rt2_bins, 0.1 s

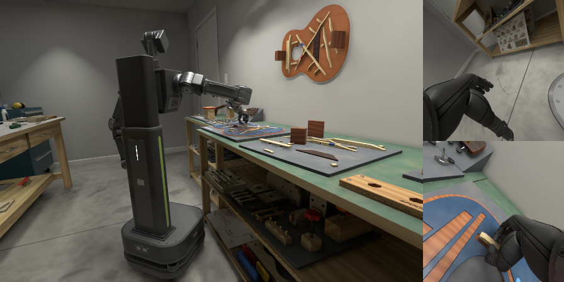R 513 -401 806, -1 -1 -100, 71 -71 0, 2, tips 15 28 90, 15 48 92, 6 37 54, -8 35 49, -18 34 44. L 128 289 436, 6 5 -100, -98 -21 -7, 81, tips 13 10 103, 18 -89 104, 3 -90 105, -11 -90 102, -24 -88 86. Base. Camera -1001 -809 1035, 89 40 -22, 40 -92 -5

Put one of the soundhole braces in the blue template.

0 128 128 128 128 128 128 255 128 128 128 128 128 128 128 128 128 128 128 128 128 128 128 128 128 128 128 128 128 0 128 128 128 128 128 128 128 128 128 128 128 128 128 128 128 128 128 128
